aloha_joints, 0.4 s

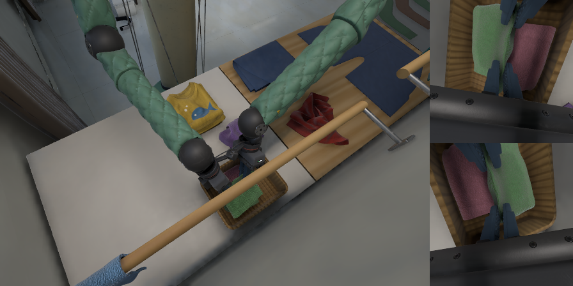R joints 36 -7 -40 62 31 -67 -89, 866 244 85, 23 45 -86, 77 46 44, 8. L joints 64 49 -99 94 36 -46 7, 827 309 84, 51 -2 -86, -77 -46 -44, 8. Torso joints 935. Base. Camera 1031 163 798, -42 6 -91, 4 100 5
[1.110, 0.861, -1.728, 1.637, 0.637, -0.808, 0.127, 0.08, 0.629, -0.120, -0.689, 1.082, 0.542, -1.161, -1.549, 0.07, 0.935, 0.000, 0.000, 0.000]

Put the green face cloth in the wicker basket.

[1.103, 0.860, -1.733, 1.644, 0.686, -0.804, 0.109, 0.05, 0.620, -0.112, -0.696, 1.093, 0.543, -1.210, -1.530, 0.04, 0.935, 0.000, 0.000, 0.000]
